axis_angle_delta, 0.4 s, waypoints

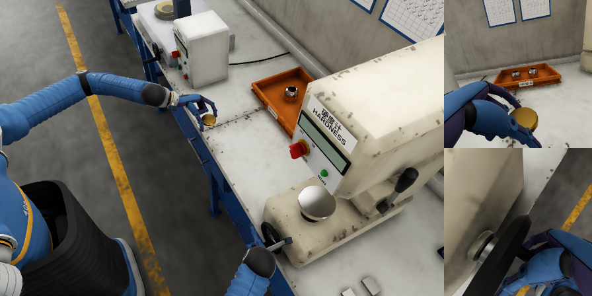R 744 -355 7, 28 83 -48, 0 -50 -87, 45, tips 15 -1 143, 15 84 142, 7 34 80, -8 32 71. L 788 106 107, 34 -50 -79, -93 -32 -20, 39, tips 14 -6 145, 15 -83 142, 7 -36 66, -9 -36 58. Camera 473 -651 1020, 27 54 -80, 89 -45 0

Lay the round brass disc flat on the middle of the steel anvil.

right position: -0.1 -0.5 0.0; rotation: -0.07 0.52 0.85 0.6; gripper: 4.5; thumb: 0.0 0.0 0.0; index: 0.0 0.1 0.0; middle: -0.1 0.0 0.0; ring: 0.0 0.0 -0.2
left position: 0.0 -8.5 6.2; rotation: -0.12 0.97 0.19 3.1; gripper: 2.4; thumb: 0.1 -2.2 0.1; index: 0.2 2.9 -0.6; middle: 0.0 -0.1 -0.1; ring: 0.0 0.1 0.0
